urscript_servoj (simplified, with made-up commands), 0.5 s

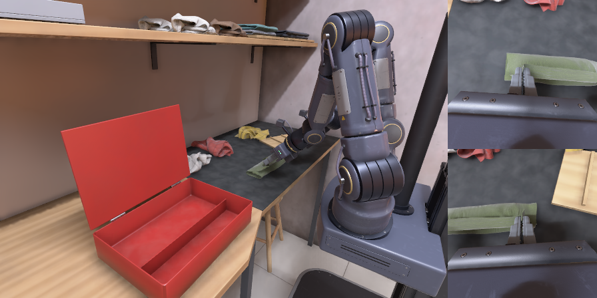R joints -30 19 -12 149 -131 37 144, 383 -166 65, 69 -6 -72, -9 -100 -1, 3. L joints -52 35 -11 134 -113 35 141, 401 13 65, 69 -7 -72, -10 -99 1, 3. Torso joints 441. Base. Camera 57 845 471, 51 -77 -38, -83 -56 2
right: servoj([-0.5266, 0.3323, -0.2167, 2.5937, -2.2868, 0.6471, 2.5189])
right: rq_move(249)
left: servoj([-0.9155, 0.6099, -0.1865, 2.3428, -1.9743, 0.6122, 2.4615])
left: rq_move(249)
set_torso([0.441])
set_base([0.000, 0.000, 0.0000])

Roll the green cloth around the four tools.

right: servoj([-0.6147, 0.2348, -0.3218, 2.4557, -1.7860, 0.4681, 1.9720])
right: rq_move(246)
left: servoj([-0.9132, 0.5239, -0.2360, 2.2284, -1.5257, 0.4907, 1.9417])
left: rq_move(246)
